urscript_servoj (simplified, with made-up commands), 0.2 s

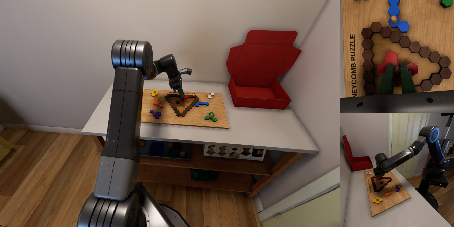R joints 49 59 55 -24 67 96, 392 -600 79, -27 -26 -93, -70 71 0, 11. Torso joints 432. Camera -108 -57 656, 53 -47 -71, -66 -75 0
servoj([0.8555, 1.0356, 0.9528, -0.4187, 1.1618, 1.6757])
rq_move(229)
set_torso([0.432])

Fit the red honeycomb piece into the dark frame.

servoj([0.8599, 0.9926, 1.0311, -0.4287, 1.0675, 1.5347])
rq_move(254)
